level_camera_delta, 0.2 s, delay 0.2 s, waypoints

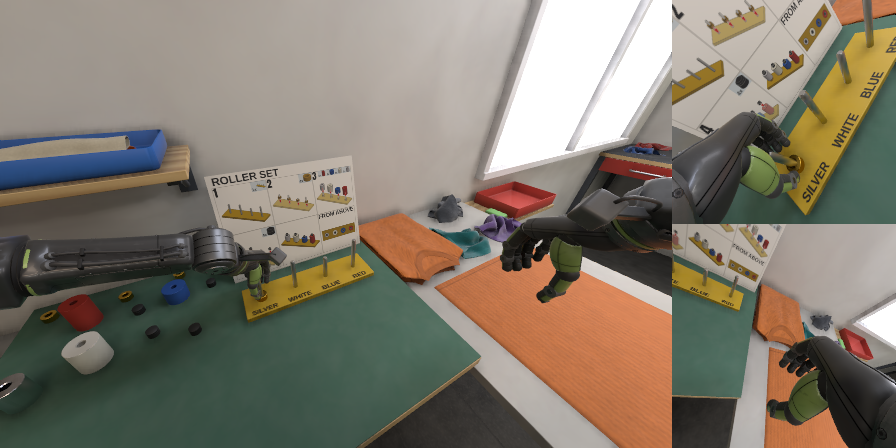R 300 264 267, 0 100 -1, -8 1 100, 49, tips 14 15 124, 21 79 125, 4 79 125, -13 80 122, -28 81 110. L -188 439 416, 0 100 0, -2 0 -100, 37, tips 15 -21 124, 21 -73 126, 4 -73 126, -12 -73 122, -28 -76 110. Base. Head 0 32. Camera 495, 0 52 85, 100 0 0

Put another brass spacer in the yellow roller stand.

R500500500500500500499t500500500i500500500m500500500r500499500l500500500 L500443500500499501502t500501500i500498500m500500500r500500500l500499500 B500500500 E501500
